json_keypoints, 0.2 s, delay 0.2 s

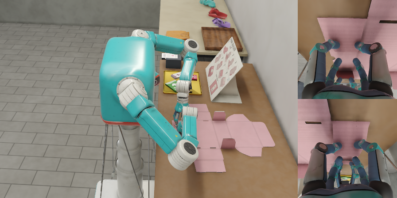R 291 -115 51, -1 37 -93, -74 62 25, 37, tips 0 -25 123, 28 0 124, 0 25 123, -25 0 123. L 291 11 29, 1 -31 -95, 67 71 -22, 44, tips 0 30 124, 30 0 124, 0 -28 123, -28 0 123. Base. Camera 91 -1432 1174, 1 83 -56, 100 1 2
{"right": {"points": [292.3, -159.4, 163.0, 312.1, -133.0, 44.1, 270.0, -97.7, 58.5], "thumb": [0.0, -25.0, 123.2], "index": [27.5, 0.0, 123.9], "middle": [0.0, 25.3, 123.1], "ring": [-24.7, 0.0, 123.4]}, "left": {"points": [289.3, 47.9, 142.8, 312.3, 33.6, 21.6, 269.1, -11.8, 35.8], "thumb": [0.0, 29.8, 123.7], "index": [30.4, 0.0, 123.6], "middle": [0.0, -27.9, 123.3], "ring": [-27.7, 0.0, 123.2]}, "base": [0.0, 0.0, 0.000]}

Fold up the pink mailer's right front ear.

{"right": {"points": [292.6, -135.7, 134.5, 312.9, -117.1, 14.3, 270.7, -80.7, 26.4], "thumb": [0.0, -25.7, 123.7], "index": [27.4, 0.0, 124.0], "middle": [0.0, 25.1, 123.0], "ring": [-25.0, 0.0, 123.3]}, "left": {"points": [290.0, 50.2, 128.3, 312.9, 34.7, 7.1, 269.4, -11.2, 22.2], "thumb": [0.0, 29.8, 124.7], "index": [28.4, 0.0, 125.6], "middle": [0.0, -28.2, 123.6], "ring": [-27.9, 0.0, 123.5]}}
